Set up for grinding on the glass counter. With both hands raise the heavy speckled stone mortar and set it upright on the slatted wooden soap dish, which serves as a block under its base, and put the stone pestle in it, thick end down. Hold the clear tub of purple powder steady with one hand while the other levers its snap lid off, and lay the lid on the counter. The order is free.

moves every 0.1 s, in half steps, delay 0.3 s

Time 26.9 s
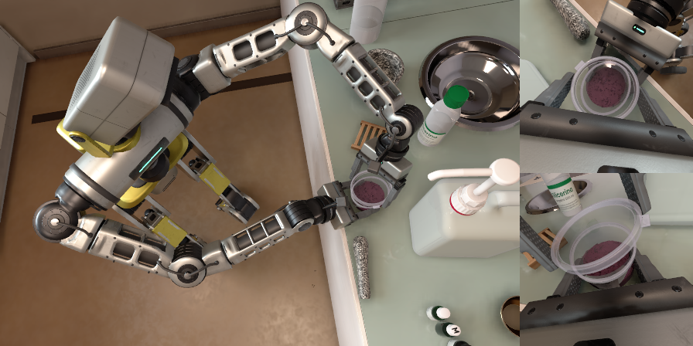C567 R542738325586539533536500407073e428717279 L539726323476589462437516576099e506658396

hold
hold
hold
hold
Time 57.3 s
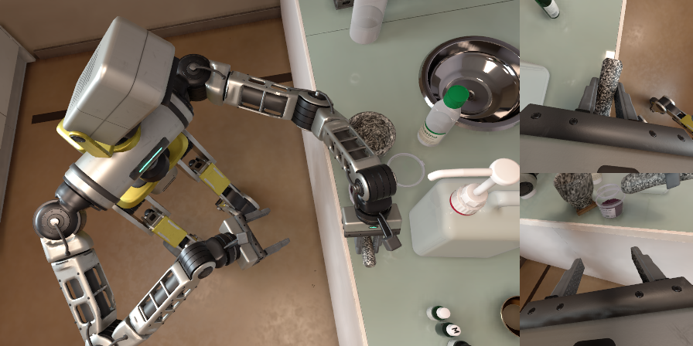C567 R482717301573553544552500414077e388713236 L532713287501590456400500497026e506697367

L541448577456478491500
L546452578453474492500
L549454581453472492500e466534603
L548456582456472491500
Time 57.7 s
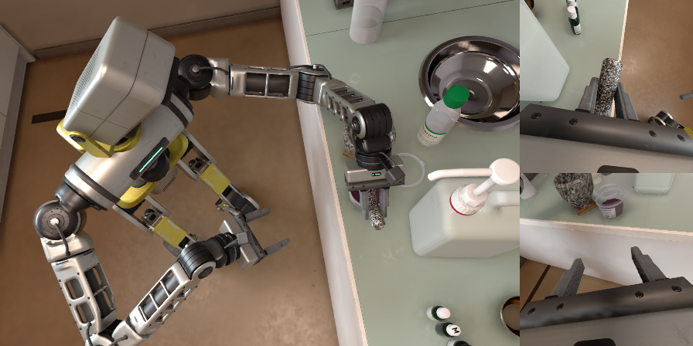C567 R482717301573553544552500414077e388713236 L537699303509573433401503490026e508701389

L540466586463476492500
L526476591470484492500
L510490589479492494500e447514575
L498502584490498497500e451522553
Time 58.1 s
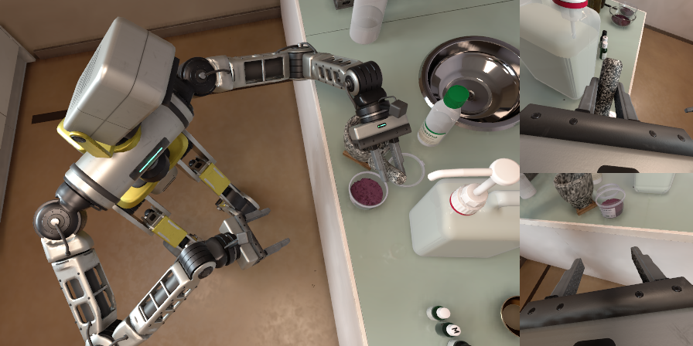C567 R482717301573553544552500414077e388713236 L548689321529545416405502468026e501708412

L494508566496502499500e463522532
L494508544
L497504520
hold
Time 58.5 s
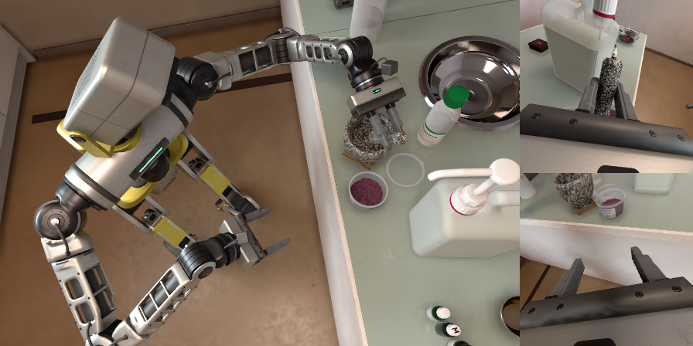C567 R482717301573553544552500414077e388713236 L549688340535533412407500463026e490711429

hold
hold
L500508500
L499520502
L498534503
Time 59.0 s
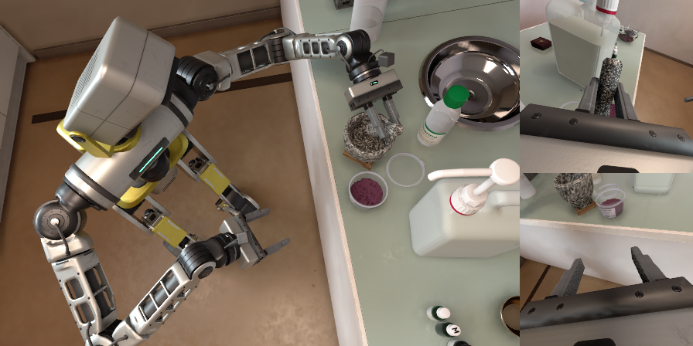C567 R482717301573553544552500414077e388713236 L549689344534533412407500464026e486713431

L498544503
L499550502
L499550502
L499546502
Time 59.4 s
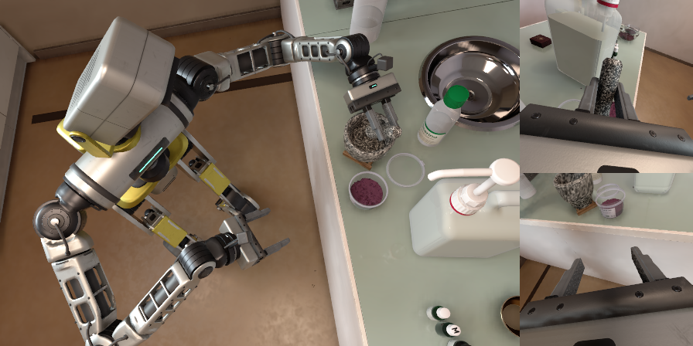C567 R482717301573553544552500414077e388713236 L549693344534533412407500464026e484716431

L498540499
L501530496
L501522496
L500512497
